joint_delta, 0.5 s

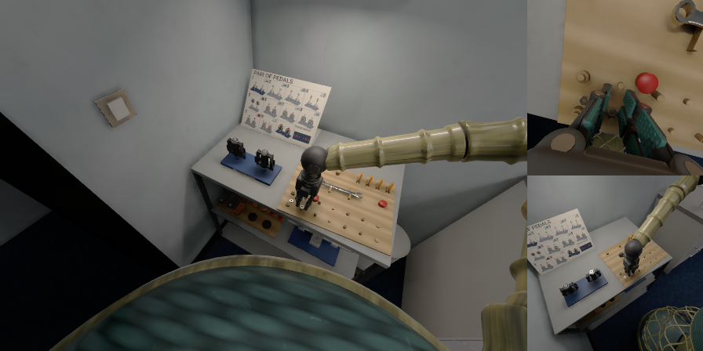R joints 102 31 61 122 87 66 -77, 572 -31 26, 0 -1 -100, -24 -97 1, 23. Torso joints 659. Camera 125 19 683, 62 16 -76, 25 -97 0

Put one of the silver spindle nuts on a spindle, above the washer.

R500501500500500499500477
